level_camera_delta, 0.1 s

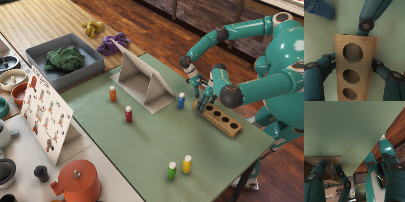R 321 1029 1103, 55 76 -35, 62 -9 78, 126, tips 0 -76 145, 12 74 147, -12 74 147. L 299 1021 1002, -16 98 -15, 74 22 64, 72, tips 0 45 146, 12 -44 146, -12 -44 146. Base. Camera 1052, 0 70 72, 100 -1 0

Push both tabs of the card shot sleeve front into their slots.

R500506503504501498500t500503501i500500500m500500500 L499501500500500499485t500495500i500500500m500500500 B500500500
